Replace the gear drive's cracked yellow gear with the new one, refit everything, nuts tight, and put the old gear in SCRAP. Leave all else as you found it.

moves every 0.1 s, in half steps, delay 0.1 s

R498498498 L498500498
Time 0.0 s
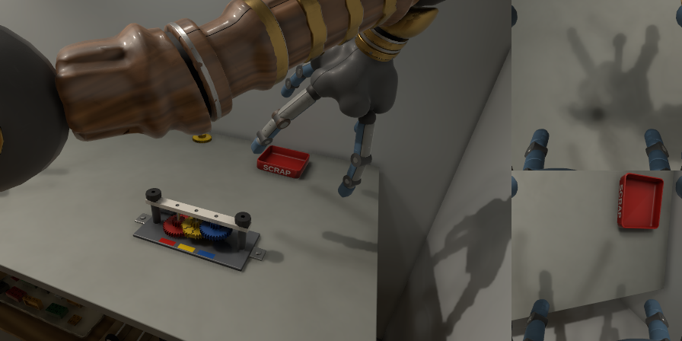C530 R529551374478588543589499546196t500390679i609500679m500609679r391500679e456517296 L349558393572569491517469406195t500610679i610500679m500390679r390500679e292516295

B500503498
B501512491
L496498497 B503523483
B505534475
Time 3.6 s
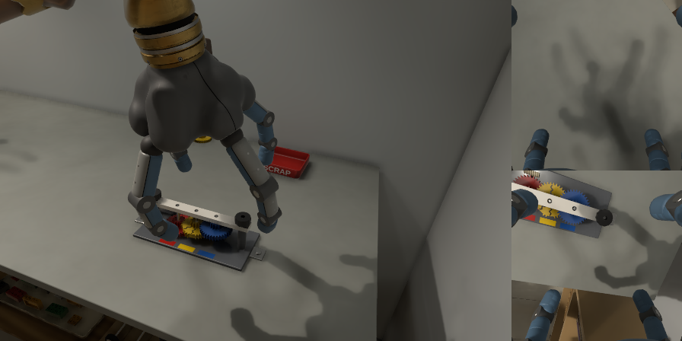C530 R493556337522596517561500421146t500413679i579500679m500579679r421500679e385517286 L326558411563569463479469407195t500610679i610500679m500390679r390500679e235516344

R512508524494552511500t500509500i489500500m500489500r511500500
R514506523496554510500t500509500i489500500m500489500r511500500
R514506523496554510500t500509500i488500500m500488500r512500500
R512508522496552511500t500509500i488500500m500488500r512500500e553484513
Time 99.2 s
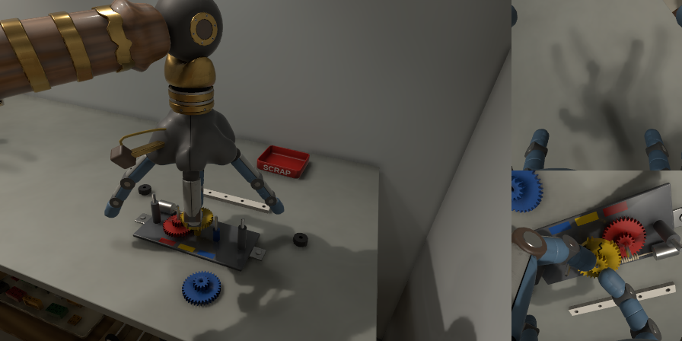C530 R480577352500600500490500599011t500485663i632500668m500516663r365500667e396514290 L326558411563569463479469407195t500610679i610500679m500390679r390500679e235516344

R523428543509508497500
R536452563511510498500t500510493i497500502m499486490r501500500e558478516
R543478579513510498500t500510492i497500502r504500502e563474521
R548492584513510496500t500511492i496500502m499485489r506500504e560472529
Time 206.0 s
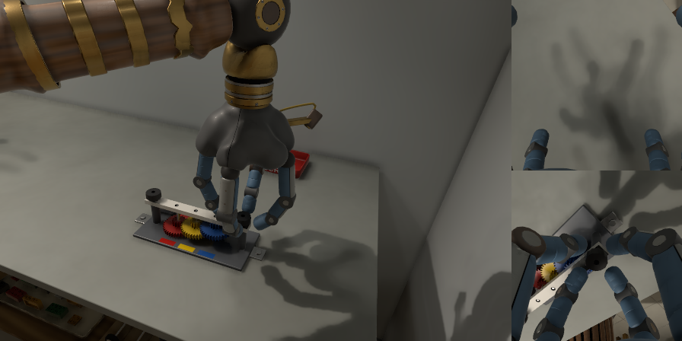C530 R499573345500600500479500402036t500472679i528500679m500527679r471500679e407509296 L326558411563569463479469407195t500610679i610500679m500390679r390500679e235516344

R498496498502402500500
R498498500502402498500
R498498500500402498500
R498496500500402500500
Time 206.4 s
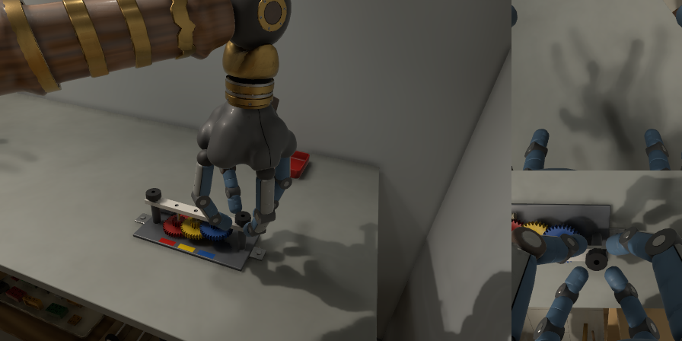C530 R499573345500600500552500415036t500472679i528500679m500527679r472500679e408509293 L326558411563569463479469407195t500610679i610500679m500390679r390500679e235516344

R498496500500400500500e515494484
R498498498500400500500
R498498498500402500500
R498498498500402500500
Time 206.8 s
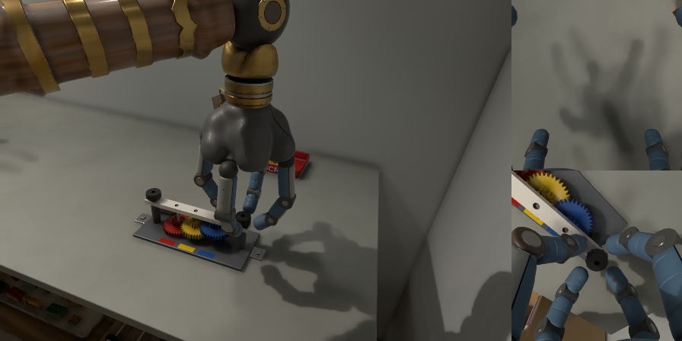C530 R499573345500600500597500475036t500472679i528500679m500527679r472500679e410508290 L326558411563569463479469407195t500610679i610500679m500390679r390500679e235516344

R496496499500402500500
R496496499502402500500e515494482
R498496498500402500500
R498498498500402500500
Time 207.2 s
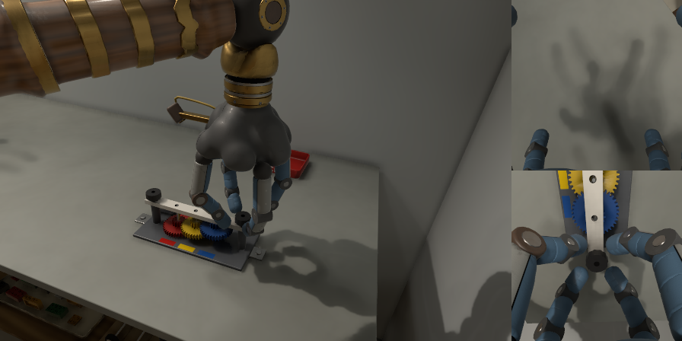C530 R499573345500600500588500548036t500472679i528500679m500527679r472500679e412508287 L326559411563569463479469407195t500610679i610500679m500390679r390500679e235516344

R498498500500402500500
R498496500500402500500
R498496500500402500500e520490479
R496498499502400500500
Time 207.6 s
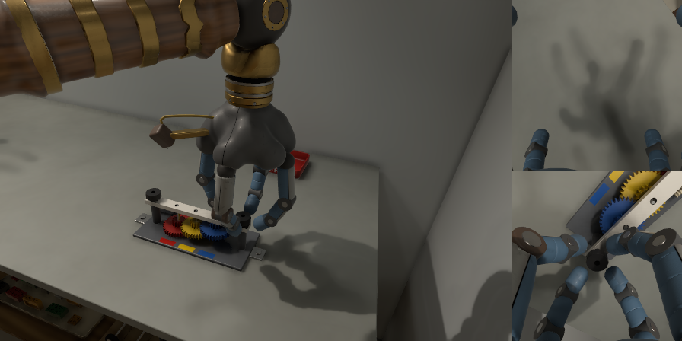C530 R499573345500600500521500598036t500472679i528500679m500527679r472500679e416506282 L326559411563569463479469407195t500610679i610500679m500390679r390500679e235516344

R498498498502398500500
R498496500500398500500
R498496500500398500500e525486476
R498498498502396498500
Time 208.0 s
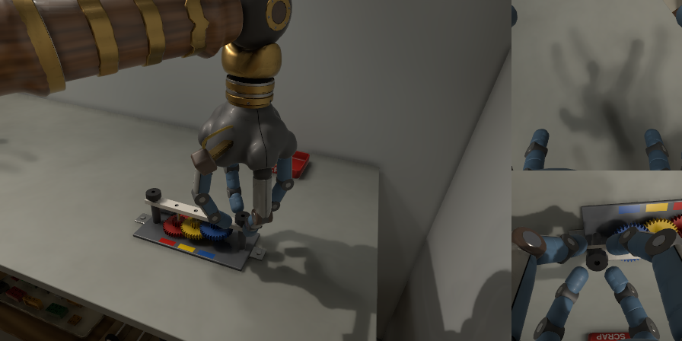C530 R499573345500600500446500584036t500472679i528500679m500527679r472500679e420504277 L326558411563569463479469407195t500610679i610500679m500390679r390500679e235516344

R498496498502396498500
R496496499500398500500
R496496499500398500500t500501500i499500500e533474475
R498498498500398500500t500506500i495500500m500495500r505500500
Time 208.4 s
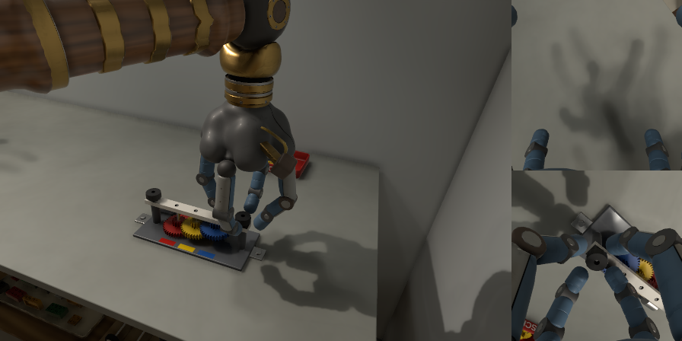C530 R499573345500600500405500530036t500472679i528500679m500527679r472500679e423502273 L326558411563569463479469407195t500610679i610500679m500390679r390500679e235516344

R498496498502398500500
R498496500502420500500t500506500i495500500m500495500r505500500
R498496500502462500500t500506500i494500500m500495500r505500500
Rt500506500i494500500m500495500r505500500
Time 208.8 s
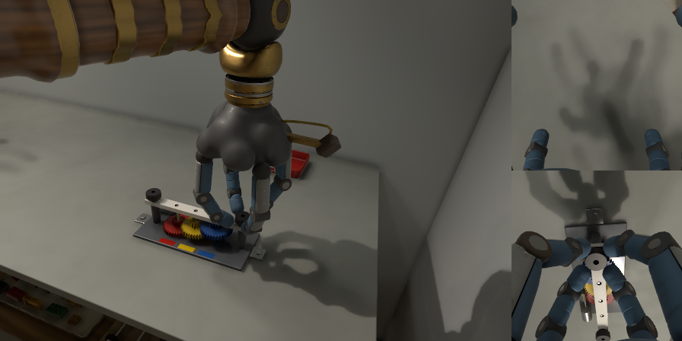C530 R499573345500600500410500456025t500478679i523500679m500523679r477500679e429496267 L326558411563569463479469407195t500610679i610500679m500390679r390500679e235516344

Rt500501499i494500500m500495500r505500500
Rt500504498i497500498m500498499r502500499
R496498497500524500500t500512494i486500492m500487493r513500493
R498498500500566500500t500519490i476500485m500477486r523500486
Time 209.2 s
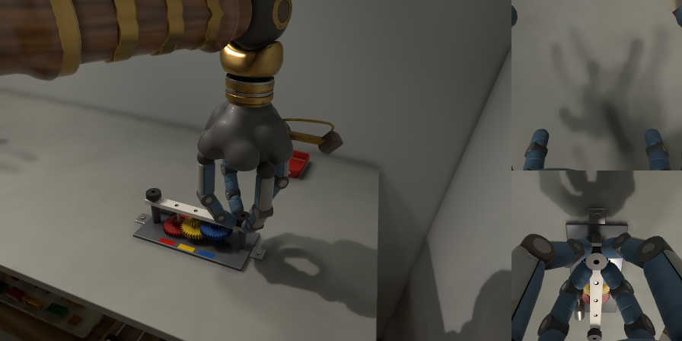C530 R499573345500600500409500458022t500479680i520500680m500520680r479500680e429497268 L326559411563569463479469407195t500610679i610500679m500390679r390500679e235516344

R498498500500596500500t500523486i471501481m500471481r529500481
R496498499498604500500r528498482
R496498499498604500500t500521487
R496496499500604500500m499472482r527498483
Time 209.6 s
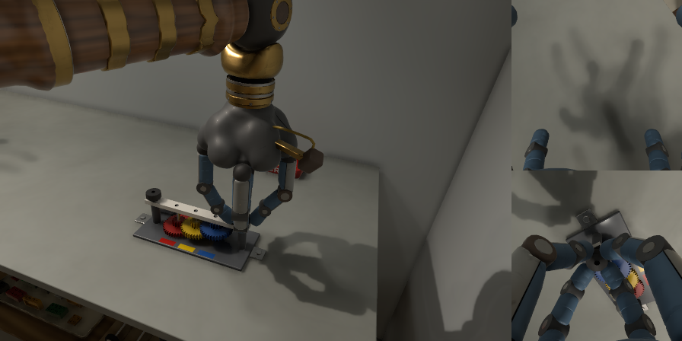C530 R499573345500600500401500517018t500482679i519499679m501519679r481501678e424501272 L326559411563569463479469407195t500610679i610500679m500390679r390500679e235516344

R496496499500604500500e482514523
R496496499498604500500
R496496499498604500500
R496498499500602500500
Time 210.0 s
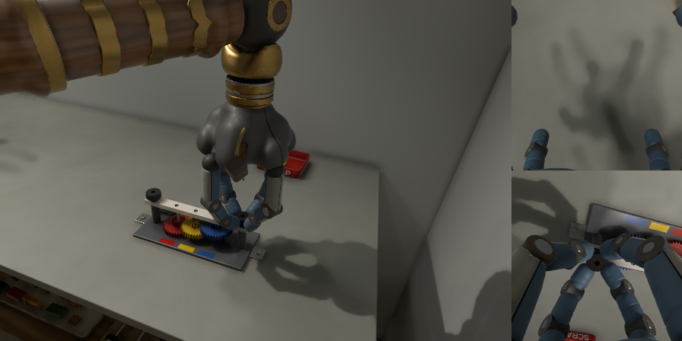C530 R499573345500600500444500583018t500482679i519500679m501519679r481501678e419504278 L326559411563569463479469407195t500610679i610500679m500390679r390500679e235516344

R498498500500602500500
R498496500500602500500e491504519
R498496500500600500500m498472482r527497483
R498498500500598500500
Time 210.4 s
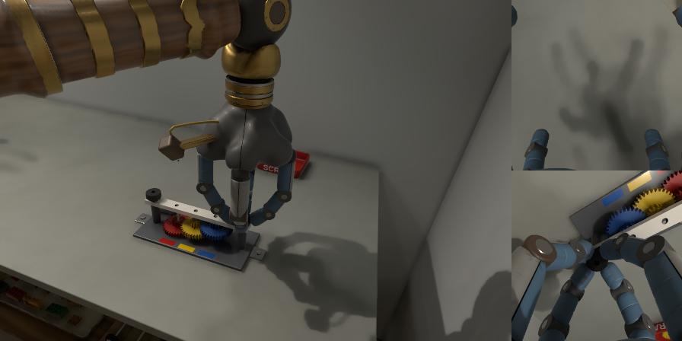C530 R499573345500600500519500598018t500482679i519500679m501519679r481501678e415506283 L326558411563569463479469407195t500610679i610500679m500390679r390500679e235516344

R498498500500598500500
R498496500500598500500
R498498500500598500500
R498498498500598500500e498500512
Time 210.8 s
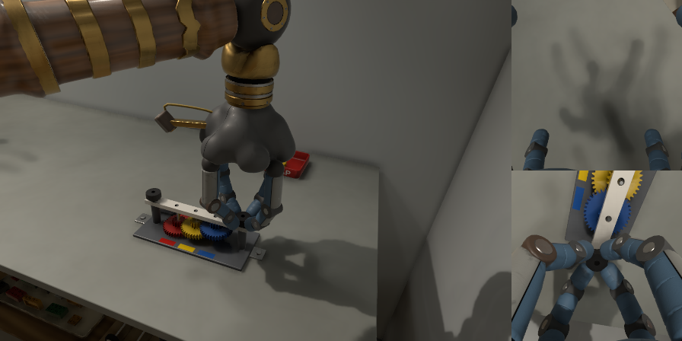C530 R499573345500600501581500558018t500482679i519500679m500519679r481501678e412508287 L326559411563569463479469407195t500610679i610500679m500390679r390500679e235516344

R498496498500598500500
R498498498500598500500
R498498498500600500500
R498498498500600500500
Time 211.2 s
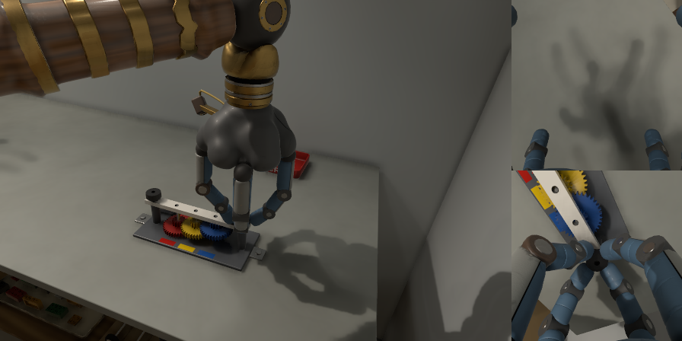C530 R499573345500600500599500487018t500482679i519500679m500519679r481501678e410508290 L326559411563569463479469407195t500610679i610500679m500390679r390500679e235516344

R498498498500598500500
R498498498500598500500e498500510
R498498498500598500500
R496498497500598500500
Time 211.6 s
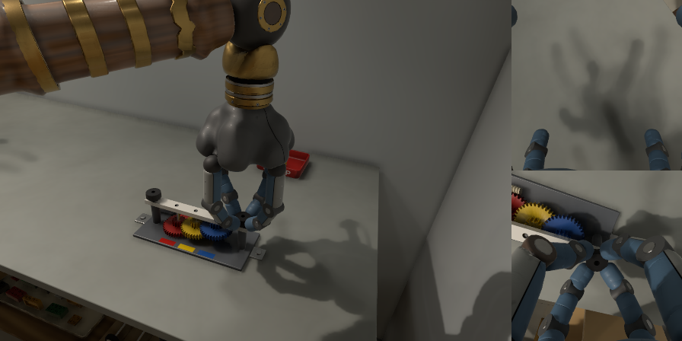C530 R499573345500600501562500422018t500482679i519500679m500519678r481501678e409509293 L326559412563569463479469407195t500610679i610500679m500390679r390500679e235516344

R496498497500598500500
R496498497498598500500
R496498497498600500500t500512494i484501491m499484491r516498491
R496498497500600500500t500501499i498500499m500498499r502500499e501500508
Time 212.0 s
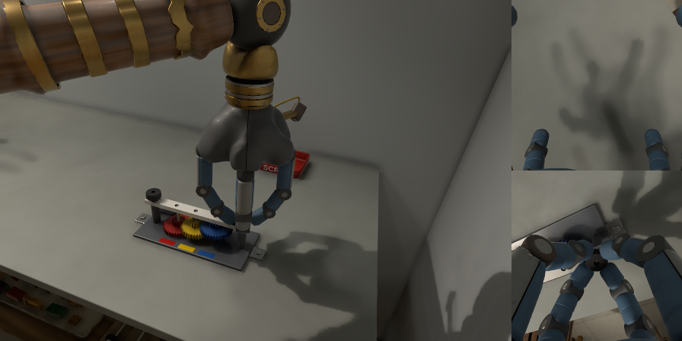C530 R499573345500600500492500400018t500481679i519500679m500519678r481500678e407509296 L326559411563569463479469407195t500610679i610500679m500390679r390500679e235516344

R496498497500586500500t500499500i501500500m500501500r499500500
R498498498500548500500t500499500i501500500m500502500r499500500
Rt500499499i502501499m500502499r499500499
Rt500498499i502501499m500503499r498500499
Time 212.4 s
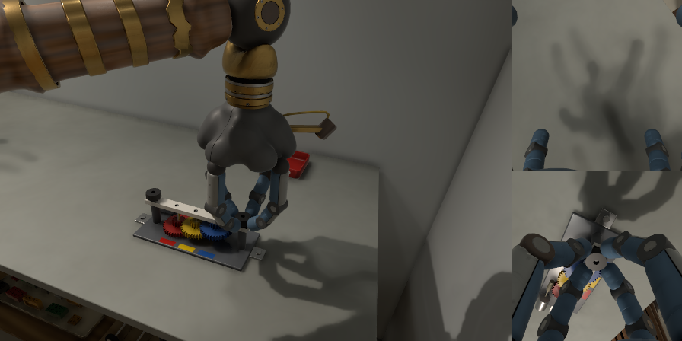C530 R499573345500600500437500422023t500479680i521499679m500521679r479500679e406509297 L326558411563569463479469407195t500610679i610500679m500390679r390500679e235516344

Rt500493499i508501500m500507500r493500500
Rt500493499i506500500m500506501r491500500
R498496500500474500500t500496500r495500501
R498496500500432500500
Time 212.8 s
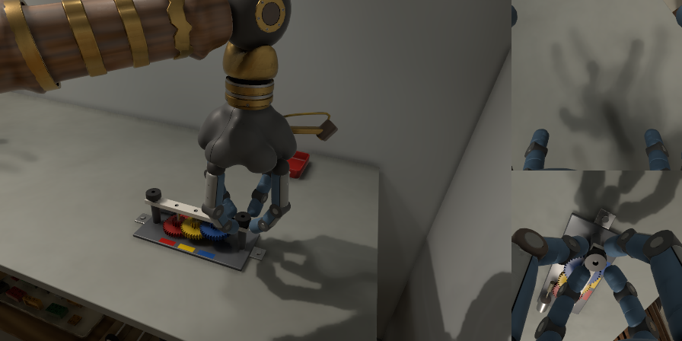C530 R499573345500600500437500422034t500473679i526500678m500526678r473500678e406509297 L326558411563569463479469407195t500610679i610500679m500390679r390500679e235516344

R498498500500408500500r501500500
R496498499500402500500
R498498500500402498500
R498496500502402498500e511498486
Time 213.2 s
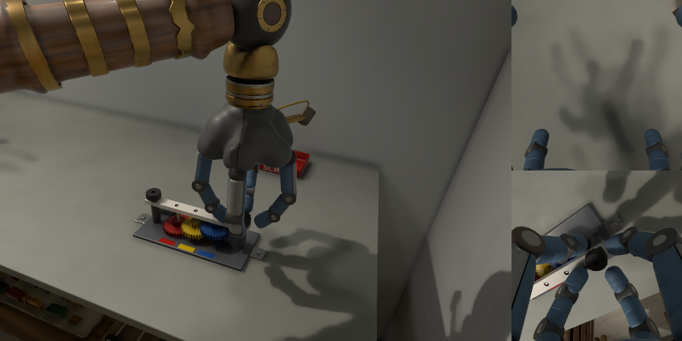C530 R499573345500600500494500400036t500472679i527500678m500527679r472500679e407509296 L326558411563569463479469407195t500610679i610500679m500390679r390500679e235516344

R496496497502402500500
R498498498500402500500
R498498500500400500500
R498498500500400500500
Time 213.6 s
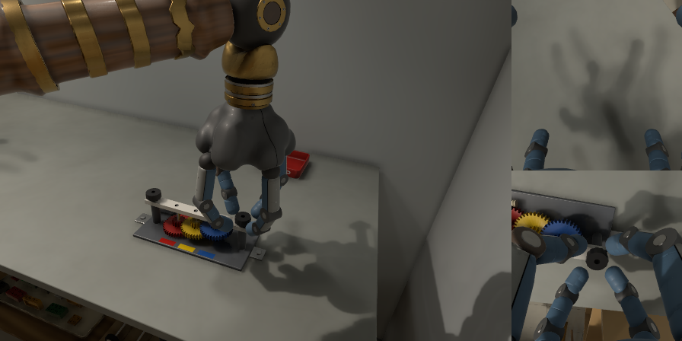C530 R499573345500600500564500423036t500472679i527499678m500527679r472500678e409509293 L326558411563569463479469407195t500610679i610500679m500390679r390500679e235516344

R498498498500402500500e513496484
R496498499500402500500
R496498497502402500500
R498496500502402500500
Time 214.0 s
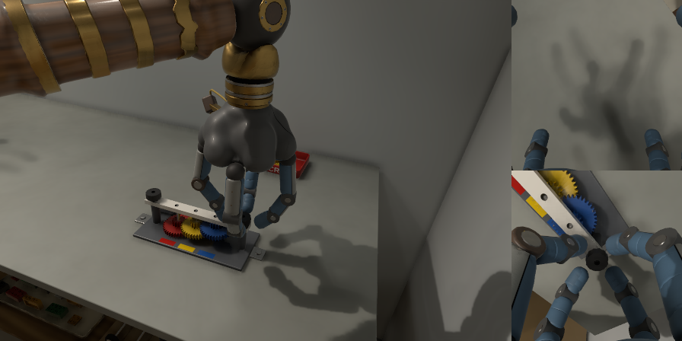C530 R499573345500600500599500489036t500472679i527499678m500527679r472500678e411508290 L326559411563569463479469407195t500610679i610500679m500390679r390500679e235516344

R498496500500402500500
R498498500500402498500e515494482
R498498498500402498500
R498498498500402500500
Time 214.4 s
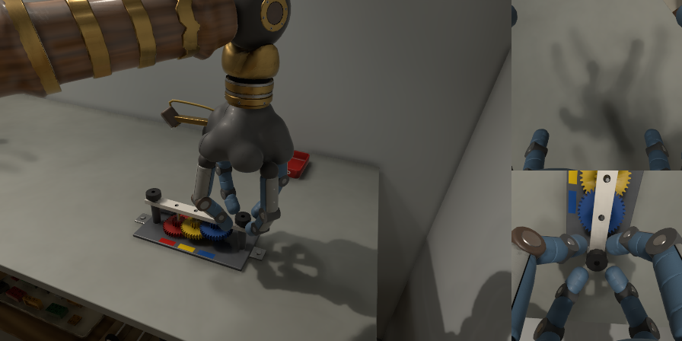C530 R499573345500600500580500561036t500472679i528499678m500527679r472500678e412508287 L326559411563569463479469407195t500610679i610500679m500390679r390500679e235516344

R498496500500402500500
R498496498500402500500
R498498500500402500500e520490479
R498498500500402500500
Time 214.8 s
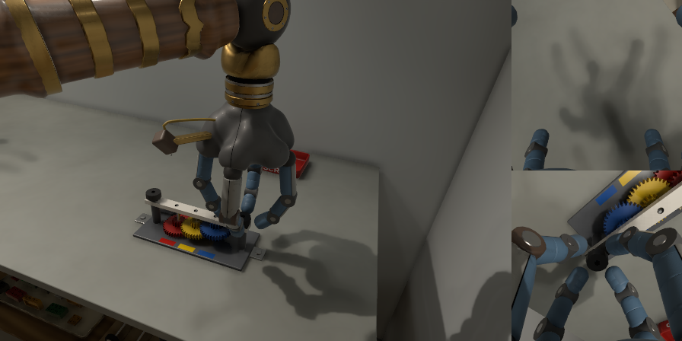C530 R499573345500600500516500599036t500472679i528499678m500527679r472500678e415507283 L326558411563569463479469407195t500610679i610500679m500390679r390500679e235516344

R498496498502400500500
R496496497502398500500
R496498499500398500500e523484475
R498496500500398498500
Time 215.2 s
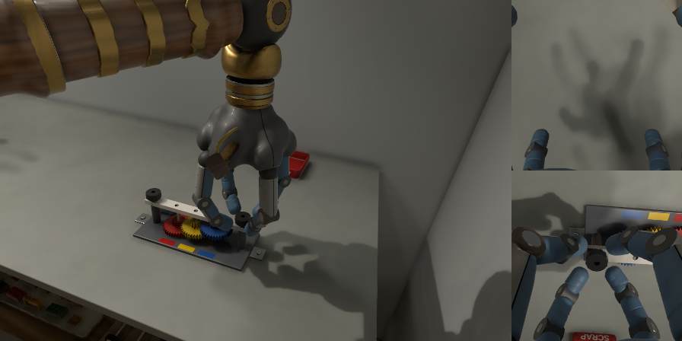C530 R499573345500600500442500582036t500472679i527499678m500527679r472500678e419505278 L326558411563569463479469407195t500610679i610500679m500390679r390500679e235516344

R498496498502398500500
R498498498502398500500
R498498500500398500500t500505500i497501500m500496500r504500500e531476473
R498496500500396500500i496501500m500495500
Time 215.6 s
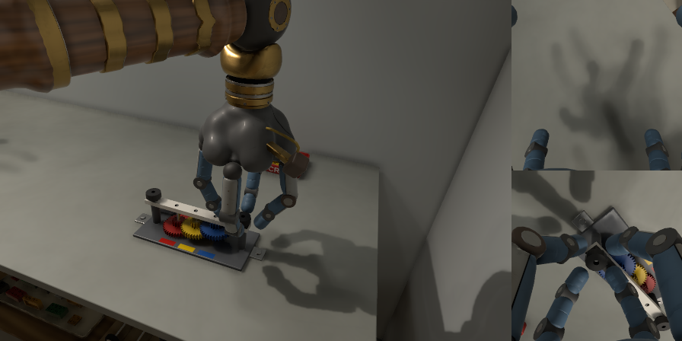C530 R499573345500600500401500516036t500472679i527499678m500527679r472500678e424501273 L326559411563569463479469407195t500610679i610500679m500390679r390500679e235516344

R498496498502410500500t500505500r504500500
R498498498502450500500t500505500i496500500m500495500r504500500
Rt500505500i496500500m500495500r504500500
Rt500505500i496500500m500495500r504500500
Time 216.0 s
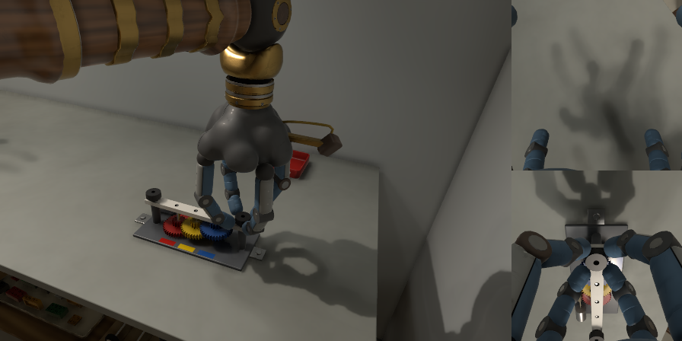C530 R499574345500600500410500456025t500478679i524500678m500522679r476500679e429497268 L326558411563569463479469407195t500610679i610500679m500390679r390500679e235516344

Rt500500499i496500500m500499499r505500500
R496496499500514500500i495500500m500500499r500499500
R496498499500552500500t500508496i493500496m500491495r507500496
R498498500500588500500t500516493i483500490m500480490r517500490
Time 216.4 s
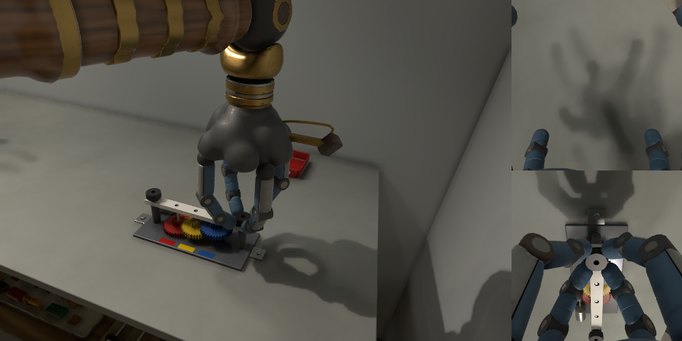C530 R499573345500600500409500459023t500478679i521500679m500521679r479500680e429497268 L326559411563569463479469407195t500610679i610500679m500390679r390500679e235516344

R496498499500602500500t500521489i475501484m499472484r526499484
R496498499498602500500t500521488i473501483m499470482r528499483
R496496499498602500500i474501483
R496496499500602500500e481512525
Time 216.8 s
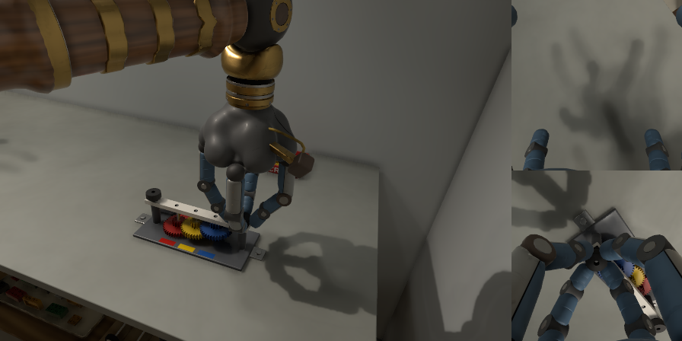C530 R499573345500600500405499530018t500481679i519499678m501519679r481501678e423502274 L326559411563569463479469407195t500610679i610500679m500390679r390500679e235516344

R498496500500602500500r527498483
R498496500498604500500i474502483
R498496500498604500500
R498496500500602500500
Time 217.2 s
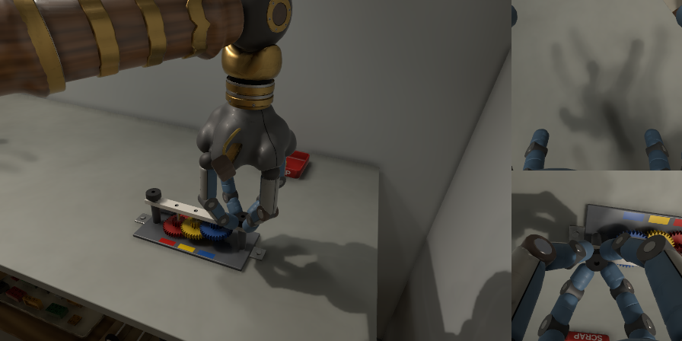C530 R499573345500600500454500589018t500481679i519499678m501519679r481501678e418505279 L326558411563569463479469407195t500610679i610500679m500390679r390500679e235516344

R498496500500602500500e489506518
R498496500500600500500
R498496498500600500500
R498496498498598500500
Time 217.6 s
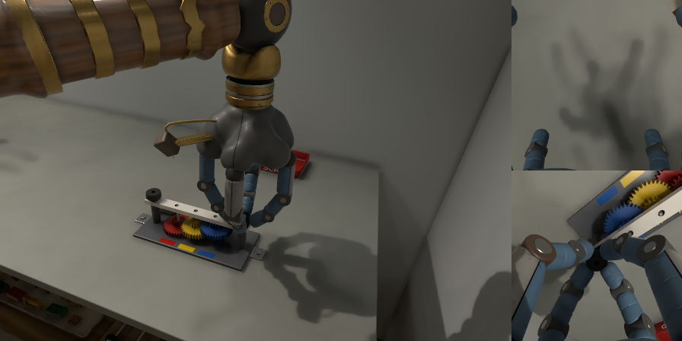C530 R499573345500600501530500595018t500481679i519500678m501519679r481501678e414507284 L326559411563569463479469407195t500610679i610500679m500390679r390500679e235516344

R498496500498596500500
R498496500500598500500e496502511
R498496498500598500500
R498496498500598500500
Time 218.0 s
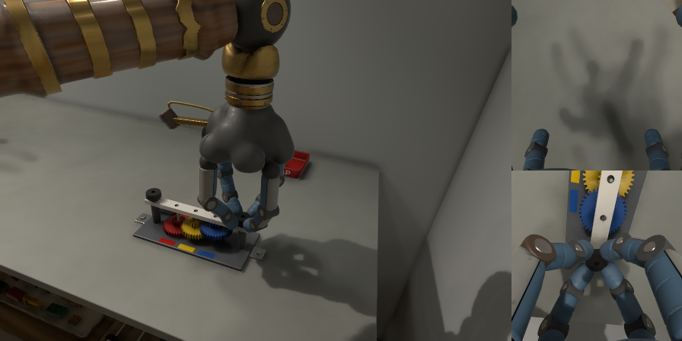C530 R499573345500600500588500548018t500481679i519500678m501519679r481501678e412508287 L326559412563569463479469407195t500610679i610500679m500390679r390500679e235516344

R496496499500598500500
R497496504502598500500i469503480m493471482r520497487
R498498510502598498500t500522487i466500480m494471482r518501487
R500498514501600496500r512503491e496500513
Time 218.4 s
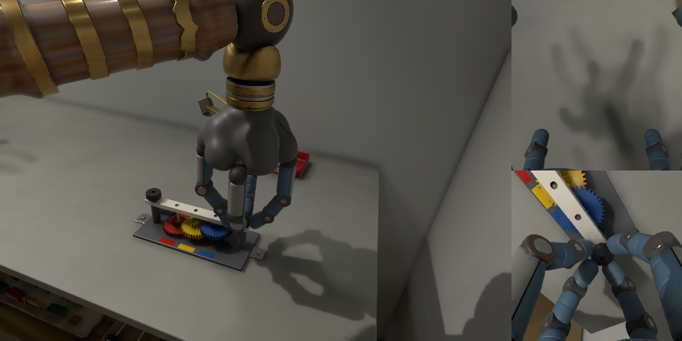C530 R499573342499600499597501477017t500480680i529502681m504516678r493497671e410508290 L326558411563569463479469407195t500610679i610500679m500390679r390500679e235516344

R504500515500602498500m505482488e498500512
R506500511502602498500m506482487r513504492e498500514
R508500510503600496500e496502513
R511500508503598496500e496500513
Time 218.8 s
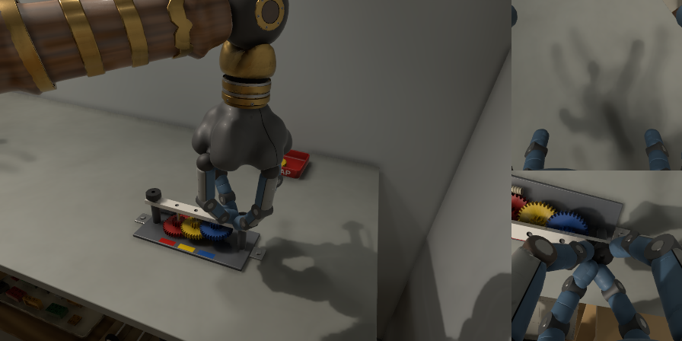C530 R497573344499600499547500412010t500483679i527504681m494512675r491499671e408509294 L325559411563569463479469407195t500610679i610500679m500390679r390500679e235516344

R509502506503576496500e498500510
R511502504501538496500
hold
hold
